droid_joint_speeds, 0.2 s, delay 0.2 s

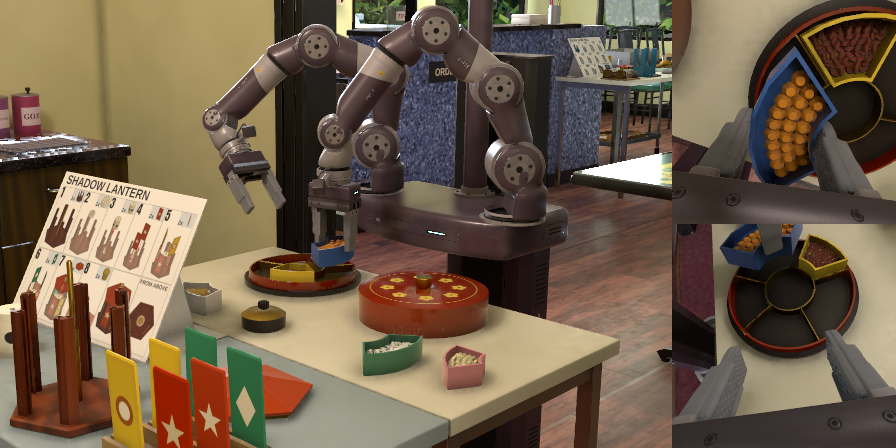R joints 44 -8 65 78 -148 -80 -149, 315 -274 139, 2 69 -72, 100 -2 1, 75. L joints -44 15 21 107 2 37 -122, 311 -60 92, -2 0 -100, 27 -96 0, 58. Torso joints 629. Base. Camera 1653 1325 583, -68 -70 -23, -72 70 0

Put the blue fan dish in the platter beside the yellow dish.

[0.00, 0.00, 0.00, 0.00, 0.00, 0.00, 0.00, 0.20, -0.01, 0.04, 0.03, -0.01, 0.00, -0.06, 0.00, 0.49, 0.000, 0.000, 0.000, 0.00]
